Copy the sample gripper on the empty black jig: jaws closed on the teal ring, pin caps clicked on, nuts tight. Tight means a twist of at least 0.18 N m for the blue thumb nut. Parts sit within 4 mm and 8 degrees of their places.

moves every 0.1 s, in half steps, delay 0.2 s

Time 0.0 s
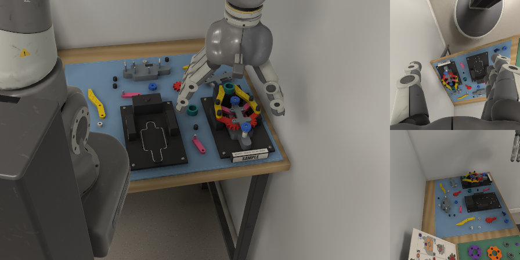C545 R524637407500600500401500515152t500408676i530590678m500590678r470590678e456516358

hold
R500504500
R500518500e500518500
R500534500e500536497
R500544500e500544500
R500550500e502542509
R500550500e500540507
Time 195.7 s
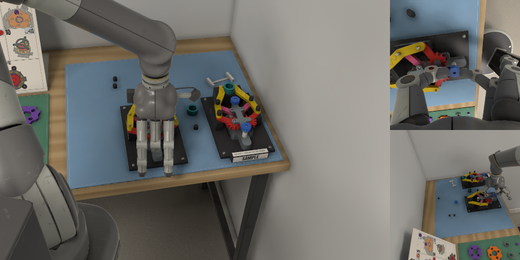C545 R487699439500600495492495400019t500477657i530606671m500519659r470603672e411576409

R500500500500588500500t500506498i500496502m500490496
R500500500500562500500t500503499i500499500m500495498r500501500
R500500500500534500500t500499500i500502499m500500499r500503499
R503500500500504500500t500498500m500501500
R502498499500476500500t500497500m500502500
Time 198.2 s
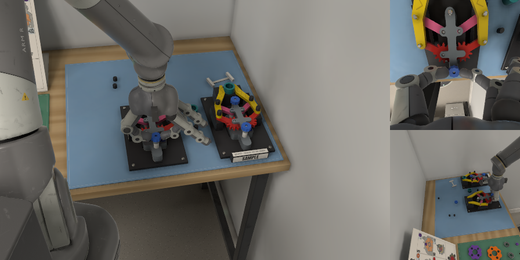C545 R487699439505600501599495511020t500476657i530619662m500518659r470618663e433557396

R500500500500510500500i500492505r500497502
R500502500500522500500i500492505m500489495
R499502498500544500500i500492505
R499502498500572500500i500492505r500502499e457526520
R499502498500594500500i500492504
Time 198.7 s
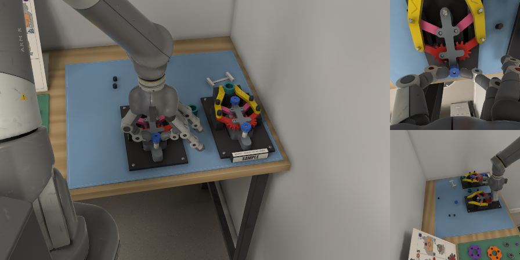C545 R487699439505600500600495499019t500476657i530607670m500519659r470606672e432557397

R500502500500608500500
R500502500500612500500i500495502
R500502500500614500500
R500502500500614500500
R500502500498614501500
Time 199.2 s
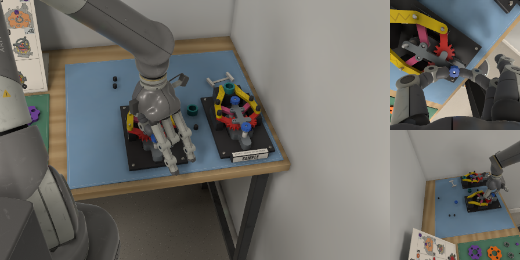C545 R487699439503600496556495417019t500476657i530597675m500519659r470608670e419567404

R500502500498614501500
R500502500500614500500
R498500501500602500500
R498500501498588501500i500499501m500490496
R501502502498564501500t500503499i500499500m500496499
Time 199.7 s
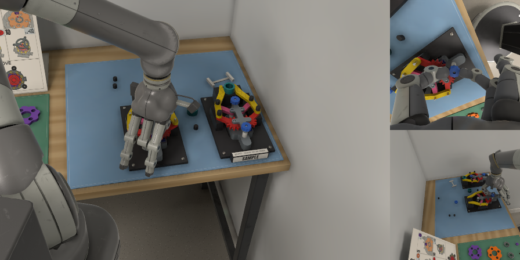C545 R487699439497600496452495412019t500476657i530596676m500519659r470608670e407582412

R501502502500534500500t500499500i500500499m500500499
R500500500500502500500t500498500i500501500m500501500
R502500499500478500500t500496500i500501500m500502500
R502500499500448500500t500496500m500503500
R502498499500418500500m500503500
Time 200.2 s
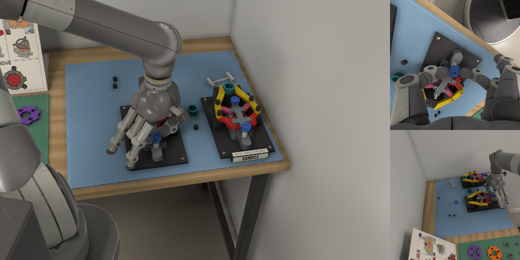C545 R486699439496600497425495435022t500475657i530596675m500520660r470608670e403589414

R502498499500398500500t500499500i500505497m500503500r500503498
R502500499500390500500i500516491m500503500r500509494
R500500500500390500500i500520488r500508494
R500498500502388499500i500519487
R502498499502388499500i500513491r500505496
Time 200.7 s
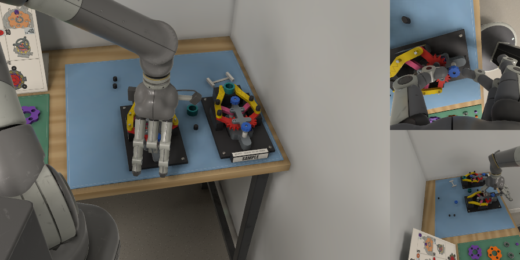C545 R487700439500600495502495400030t500472657i530606670m500525660r470613667e411578410

R500500500500388500500i500509493r500505496
R501500502500388500500r500505496e545458473
R501500502500390500500t500502500i500502498m500499500r500509492
R500498500500404500500t500505500m500495500
R500498500502422499500i500503497
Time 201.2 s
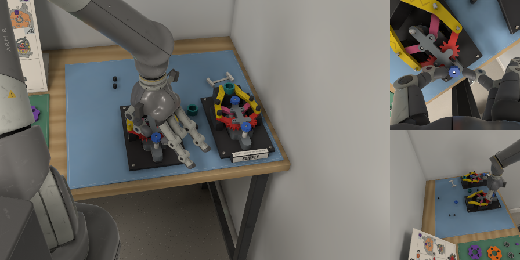C545 R487699439504600498590495456030t500472657i530622660m500525660r470617664e423564402

R500500500500446500500t500500501m500495500
R500500500500470500500t500498500m500495500
R500500500500496500500t500500499m500498499
R499502498500518500500t500504498i500499500m500495497r500501499
R499504498500546500500t500507497i500496503m500491495r500497502
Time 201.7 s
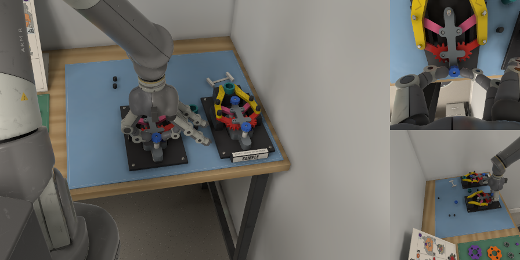C545 R487699439505600501599495510023t500474658i530621660m500520660r470620661e432557396

R500502500500574500500i500493505r500494505
R500500500500594500500t500507497i500495504m500490496r500494505
R500500500500606500500t500507498i500497502r500496503
R500500500500612500500i500499500r500496502
R500500500500614500500i500499501r500497502
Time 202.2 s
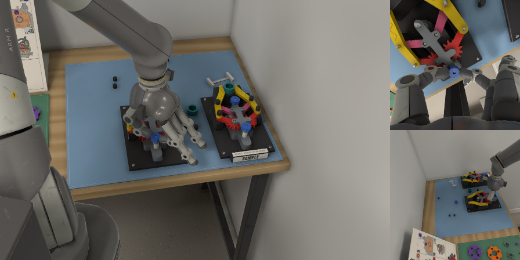C545 R487700439504600497586495449019t500476657i530609669m500518659r470612668e425562401

R500500500500614500500i500496502r500497502e450558533
R500500500500612500500i500494503r500495503
R498502501500612500500i500496502r500497502
R500500500500612500500i500495503r500498501
R500500500501602502500i500494503r500498501
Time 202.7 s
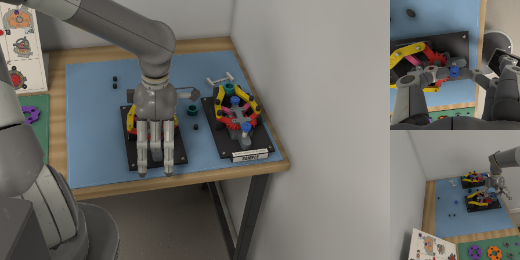C545 R487700439500600495504495400019t500477657i530605672m500519659r470607671e411577409

R500502500500588503500i500495502m500491496r500499501
R500500500498562501500t500503499i500501500m500496498
R500500500500534500500t500499500i500505498m500500501r500501499
R500500500500504500500t500498500i500504498m500501500
R500498500500478500500t500497500m500502500r500502498
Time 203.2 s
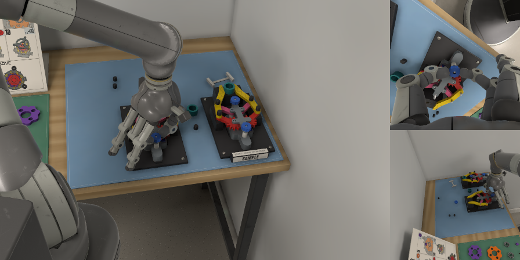C545 R486700439496600497423495436020t500477657i530601674m500520660r470605672e403590415

R502498499500446500500t500496500m500504499r500502498
R502500499500416500500r500502499
R502500499500400500500t500498500i500505497m500503500r500503498
R502500499500392500500i500513491r500513492
R502498499502388499500i500515490r500520486
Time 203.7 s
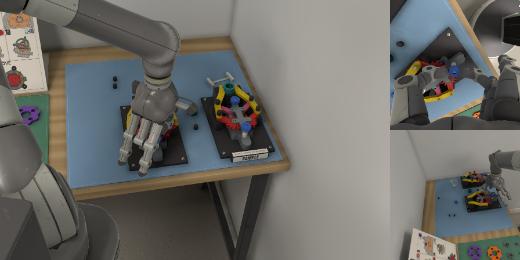C545 R487700439497600496451495413028t500473657i530603673m500523659r470599676e406584413

R500498500502388499500i500514489r500518487
R500500500500388500500i500509492r500510492
R500500500500388500500i500505496r500505496
R501498502500390500500i500503497r500505496
R500498500502390499500t500502501i500506495m500499501r500510491
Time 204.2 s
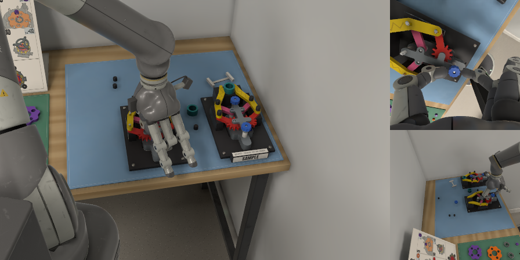C545 R487700439503600496563495422030t500472657i530618662m500525660r470615665e417569405

R500500500502402499500t500505500m500496500r500508493
R500500500500422500500t500505500m500495500
R500500500500446500500t500505500m500495500
R500498500500470500500t500498500m500499500
R500498500500488500500t500500499m500497498r500502498
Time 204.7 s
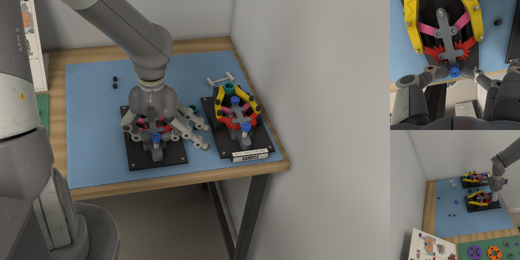C545 R487700439505600500600495502023t500475658i530624658m500521660r470622660e431558398

R500500500500496500500t500503498i500496503m500493496r500498501
Rt500506497i500492507m500489495r500494505
Ri500490508r500492506
Rt500507497i500492506m500490496r500494504
R500500500500510500500i500494504r500496503
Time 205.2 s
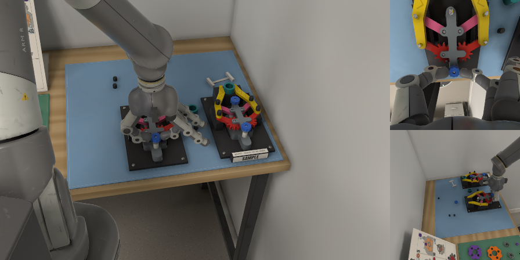C545 R487699439505600501599495512020t500476657i530617664m500518659r470615665e433557396

R500502500500522500500i500494504m500490496r500499500
R500502500500544500500i500494504r500501499e471518515
R500502500500572500500t500507498i500494504
R500502500500594500500r500495503
R500502500500608500500
